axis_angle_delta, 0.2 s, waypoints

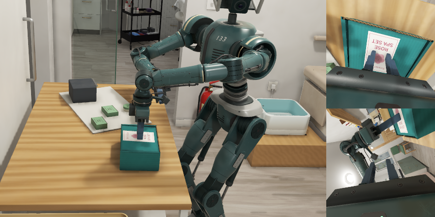R 472 189 1044, 41 91 1, -22 11 -97, 30. L 595 272 946, 1 -1 -100, 41 91 -1, 28. Base. Camera 1203 1447 1639, -47 -79 -40, -87 48 8

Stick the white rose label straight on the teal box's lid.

right position: 0.1 0.0 -0.1; rotation: -0.37 0.86 -0.36 0.1
left position: -0.4 0.2 0.2; rotation: -0.34 0.93 -0.15 0.5
base: 0.0 0.0 0.0
